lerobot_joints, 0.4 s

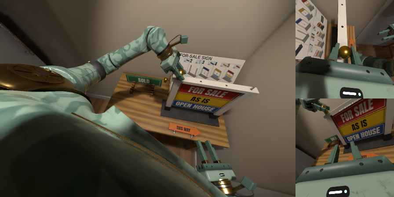R joints -39 12 -6 135 -115 35 -68, 292 -106 264, 74 65 -18, 61 -76 -23, 36. L joints 45 42 -34 110 -122 87 -54, 479 125 372, 20 -71 -67, -96 -27 0, 33. Torso joints 394. Base. Head 38 58. Camera 102 43 717, 42 33 -85, 62 -79 0
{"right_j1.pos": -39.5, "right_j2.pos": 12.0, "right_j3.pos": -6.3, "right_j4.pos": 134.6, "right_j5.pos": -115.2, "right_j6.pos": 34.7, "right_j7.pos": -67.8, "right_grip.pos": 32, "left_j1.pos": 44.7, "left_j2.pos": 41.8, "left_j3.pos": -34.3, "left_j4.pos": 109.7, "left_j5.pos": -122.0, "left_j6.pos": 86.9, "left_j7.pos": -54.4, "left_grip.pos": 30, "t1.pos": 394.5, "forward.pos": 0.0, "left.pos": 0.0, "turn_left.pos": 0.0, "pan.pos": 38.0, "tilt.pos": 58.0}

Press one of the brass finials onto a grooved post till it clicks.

{"right_j1.pos": -39.5, "right_j2.pos": 12.0, "right_j3.pos": -6.4, "right_j4.pos": 134.4, "right_j5.pos": -115.0, "right_j6.pos": 34.6, "right_j7.pos": -68.0, "right_grip.pos": 32, "left_j1.pos": 44.5, "left_j2.pos": 41.8, "left_j3.pos": -34.3, "left_j4.pos": 109.4, "left_j5.pos": -121.6, "left_j6.pos": 86.7, "left_j7.pos": -54.6, "left_grip.pos": 58, "t1.pos": 395.1, "forward.pos": 0.0, "left.pos": 0.0, "turn_left.pos": 0.0, "pan.pos": 38.0, "tilt.pos": 58.0}
